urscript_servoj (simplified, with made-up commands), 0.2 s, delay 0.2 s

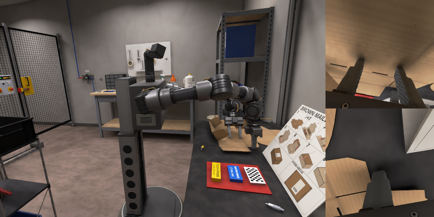R joints 104 14 -122 68 -67 20 -31, 647 -199 19, 6 -1 -100, -5 -100 0, 0. L joints 82 10 -82 73 -63 9 60, 583 -59 18, -2 -59 -81, 100 -4 0, 51. Torso joints 661. Base. Camera 281 -1149 476, -13 96 -24, 99 13 -5
right: servoj([1.8207, 0.2389, -2.1248, 1.1922, -1.1642, 0.3544, -0.5494])
right: rq_move(255)
left: servoj([1.4336, 0.1702, -1.4283, 1.2711, -1.0994, 0.1485, 1.0559])
left: rq_move(138)
set_torso([0.661])
set_base([0.000, 0.000, 0.0000])

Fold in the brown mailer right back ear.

right: servoj([1.8030, 0.2170, -2.1267, 1.1624, -1.1559, 0.3609, -0.5573])
right: rq_move(254)
left: servoj([1.4207, 0.1601, -1.4443, 1.2578, -1.0927, 0.1359, 1.0440])
left: rq_move(137)
set_torso([0.660])
set_base([0.000, 0.000, 0.0005])
